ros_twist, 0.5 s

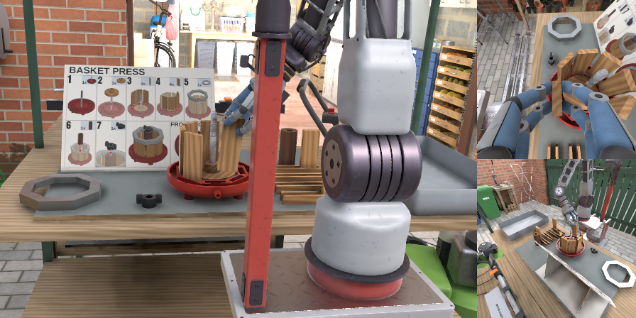R 660 160 201, -1 63 -78, 100 0 -1, 7, tips 18 -11 146, 18 12 146, -18 12 146, -18 -11 146. Base. Camera -410 334 472, 94 -16 -31, -16 -99 5

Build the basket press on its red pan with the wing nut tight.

twist: {linear: {x: 0.004, y: 0.034, z: -0.030}, angular: {x: 0.02, y: 0.00, z: 0.00}}
gripper: {position: 0.000}
thumb: {thumb_x: 0.000, thumb_y: 0.000, thumb_z: 0.000}
index: {index_x: 0.000, index_y: 0.000, index_z: 0.000}
middle: {middle_x: 0.000, middle_y: 0.000, middle_z: 0.000}
ring: {ring_x: 0.000, ring_y: 0.000, ring_z: 0.000}
cmd_vel: {linear: {x: 0.000, y: 0.000}, angular: {z: 0.000}}
